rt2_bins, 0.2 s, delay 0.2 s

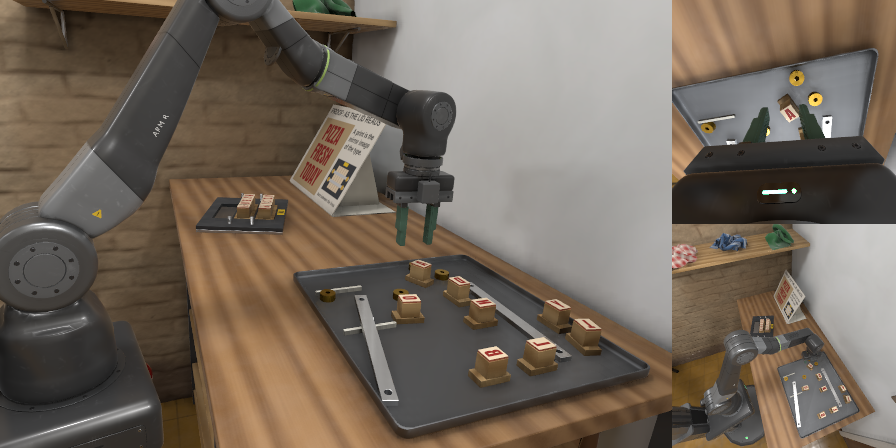R 639 -69 85, 0 0 -100, 96 -28 0, 43. Base. Camera 78 -677 365, 51 80 -31, 85 -52 5

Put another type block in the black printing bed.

0 139 99 128 128 128 76 156 128 128 128
